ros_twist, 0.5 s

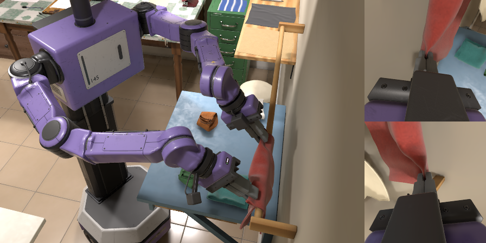R 805 -106 1171, 73 39 -57, 50 27 82, 5. L 724 57 1177, 54 29 -79, -69 -38 -62, 5. Base. Camera 1024 -545 1865, -51 51 -70, 73 68 -3

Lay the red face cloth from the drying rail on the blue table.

right_twist: {linear: {x: -0.014, y: -0.010, z: 0.053}, angular: {x: -0.07, y: 0.16, z: 0.00}}
right_gripper: {position: 0.005}
left_twist: {linear: {x: -0.023, y: -0.010, z: 0.051}, angular: {x: 0.02, y: -0.02, z: 0.00}}
left_gripper: {position: 0.005}
cmd_vel: {linear: {x: 0.000, y: 0.000}, angular: {z: 0.000}}
